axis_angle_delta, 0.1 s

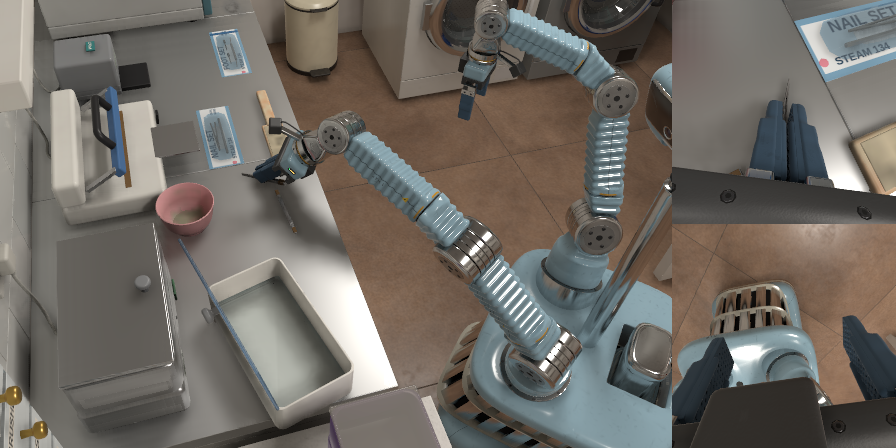R 425 -203 922, 0 0 -100, 0 -100 0, 94. L 719 249 929, 72 19 -67, 26 -97 0, 6. Camera 140 1034 1891, 30 -58 -76, -88 -48 2

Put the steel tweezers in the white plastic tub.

right position: 0.0 0.0 0.0
left position: -0.1 0.1 0.4; rotation: -0.29 0.18 0.94 0.8; gripper: 0.0
